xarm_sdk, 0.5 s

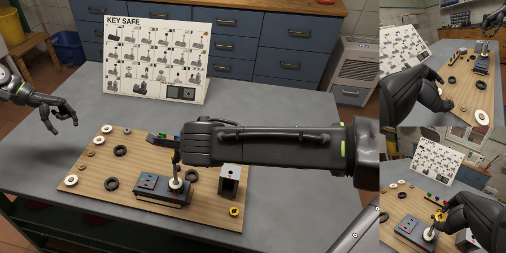R 455 -47 176, 0 37 -93, 100 2 1, 10, tips 13 24 104, 12 56 105, 6 37 53, -9 34 48, -18 34 44. L 509 297 140, -32 -42 -85, -79 62 0, 28, tips 12 -12 104, 13 -67 106, 5 -37 62, -8 -34 55, -18 -33 50. Base. Camera 82 -174 638, 70 18 -69, 24 -97 -1
right.set_servo_cartesian([455.4, -46.6, 176.2, 179.6, -21.6, 91.3])
right.set_gripper_position(101)
right.move_thumb(12.5, 24.3, 104.3)
right.move_index(12.5, 55.5, 104.8)
right.move_middle(5.7, 37.4, 53.0)
right.move_ring(-8.6, 34.2, 48.0)
right.move_little(-18.0, 33.9, 43.7)
left.set_servo_cartesian([508.9, 297.1, 140.0, -179.7, -31.9, -128.2])
left.set_gripper_position(292)
left.move_thumb(12.3, -11.7, 104.2)
left.move_index(12.7, -67.2, 105.7)
left.move_middle(5.4, -36.7, 62.4)
left.move_ring(-8.2, -33.6, 55.3)
left.move_little(-17.7, -33.0, 49.7)
base.move(0.0, 0.0, 0.0)

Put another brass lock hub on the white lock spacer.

right.set_servo_cartesian([452.5, -43.5, 173.9, 180.0, -21.8, 90.4])
right.set_gripper_position(0)
right.move_thumb(14.1, 37.7, 99.9)
right.move_index(14.4, 41.4, 100.2)
right.move_middle(5.7, 37.5, 53.0)
right.move_ring(-8.8, 34.4, 47.7)
right.move_little(-17.6, 33.9, 43.7)
left.set_servo_cartesian([508.8, 296.6, 140.1, -179.8, -31.9, -128.1])
left.set_gripper_position(290)
left.move_index(12.8, -67.3, 105.7)
left.move_middle(5.4, -36.4, 61.9)
left.move_ring(-8.3, -33.5, 55.3)
left.move_little(-17.4, -33.1, 49.4)
base.move(-0.2, 0.1, 0.0)
